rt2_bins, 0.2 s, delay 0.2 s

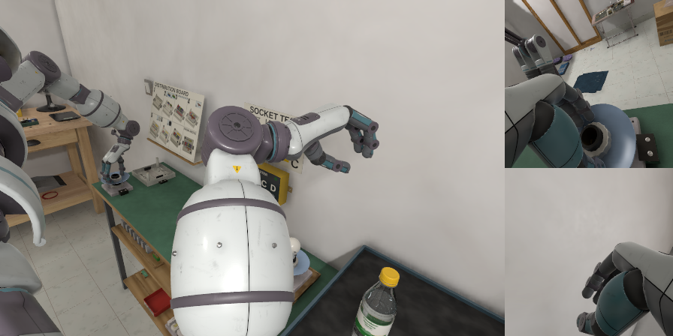R 650 -432 561, 71 -25 -65, 61 -23 76, 25, tips 21 35 153, 30 80 155, 6 81 155. L 454 696 73, -1 0 -100, 84 54 0, 62, tips 20 -16 153, 34 -98 154, 9 -98 154. Base. Camera 190 -689 772, 57 69 -45, 78 -62 4

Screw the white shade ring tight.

0 128 128 128 128 128 128 201 128 128 128 128 128 128 128 128 128 128 128 129 128 128 192 116 128 128 128 128 128 128 128 128 128 128 128 128
